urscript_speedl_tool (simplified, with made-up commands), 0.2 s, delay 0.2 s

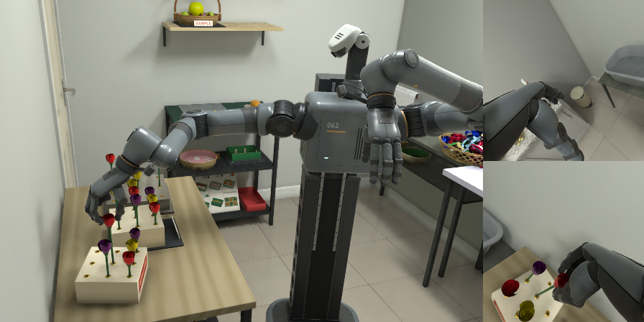R -332 605 1023, -1 100 0, -91 -1 -40, 28, tips 17 23 123, 25 68 125, 6 68 125, -14 43 57. L 317 398 932, 0 100 0, 1 0 100, 96, tips 17 13 122, 29 -106 123, 6 -107 125, -18 -107 121. Base. Camera 828, 1 39 92, 100 -4 0

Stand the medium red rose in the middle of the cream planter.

right: speedl(in_tool([0.002, 0.002, 0.025, 0.00, 0.00, 0.00]), a=5)
right: rq_move(218)
right: set_thumb([0.000, 0.000, 0.000])
right: set_index([0.000, 0.000, 0.000])
right: set_middle([0.000, 0.000, 0.000])
right: set_ring([0.000, 0.000, 0.000])
left: speedl(in_tool([0.000, 0.000, 0.000, 0.00, 0.00, 0.00]), a=5)
left: rq_move(0)
left: set_thumb([0.000, 0.000, 0.000])
left: set_index([0.000, 0.000, 0.000])
left: set_middle([0.000, 0.000, 0.000])
left: set_ring([0.000, 0.000, 0.000])
set_base([0.000, 0.000, 0.00])
